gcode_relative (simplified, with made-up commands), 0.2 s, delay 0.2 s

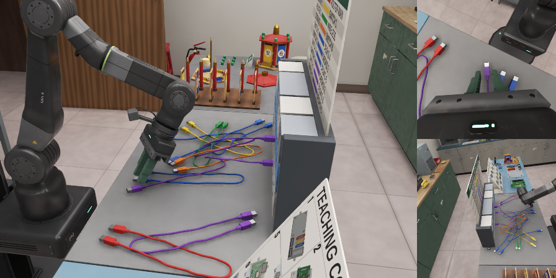R 413 -87 46, -43 -26 -87, -53 85 0, 26. Base. Camera 699 -855 591, -13 87 -48, 99 14 0

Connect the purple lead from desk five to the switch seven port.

G91 G1 X-1.9 Y-0.9 Z-11.0 A-0.3 B0.5 C-0.1 S25.7
